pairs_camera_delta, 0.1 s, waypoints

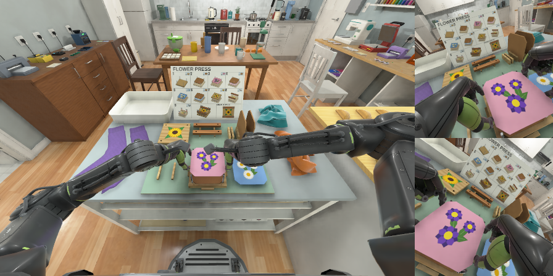R 74 88 542, -10 69 72, -1 -72 69, 36, tips 15 12 125, 15 82 126, 6 43 74, -10 40 66, -21 39 60. L -72 88 542, 38 64 67, 0 72 -69, 36, tips 15 -12 125, 15 -82 125, 6 -44 74, -10 -40 66, -22 -40 60. Base. Head 0 46. Camera 1341, 0 -70 -72

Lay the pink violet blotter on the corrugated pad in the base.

R: position x=+0 y=+10 z=+11 rotation rx=-0.2 ry=-0.9 rz=+0.7 grip=-15 thumb thumb_x=+1 thumb_y=+12 thumb_z=-1 index index_x=+1 index_y=-12 index_z=-1 middle middle_x=+0 middle_y=+0 middle_z=-3 ring ring_x=+0 ring_y=+0 ring_z=-3 little little_x=+1 little_y=+0 little_z=-3 | L: position x=+0 y=+10 z=+11 rotation rx=-0.5 ry=-1.0 rz=+0.3 grip=+1 thumb thumb_x=+3 thumb_y=+0 thumb_z=+0 index index_x=+0 index_y=+0 index_z=+0 middle middle_x=+0 middle_y=+0 middle_z=+0 ring ring_x=+0 ring_y=+0 ring_z=+0 little little_x=+0 little_y=+1 little_z=+0 | base forward=+0 left=+1 turn_left=+0.0 | head pan=+0.7 tilt=+0.0
